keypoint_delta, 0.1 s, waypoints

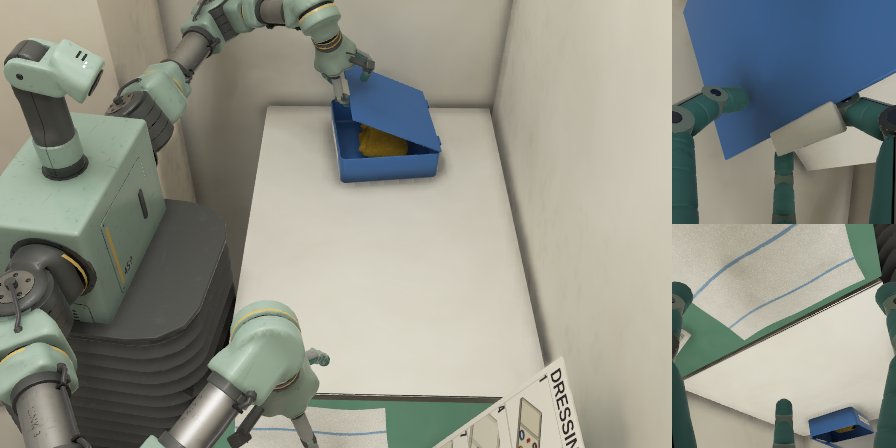R -67 889 530, 6 97 23, -45 -18 87, 142, tips 0 -82 147, 71 41 146, -71 41 147. L 22 878 1316, 26 91 32, -8 35 -93, 64, tips 0 40 147, 34 -20 147, -35 -20 146. Base. Camera 1049, 0 70 71, 100 0 0

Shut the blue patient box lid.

R500500501500500499500500499t500500500i500500500m500500500 L489559483464507519451494523t500500500i500500500m500500500 B500500500
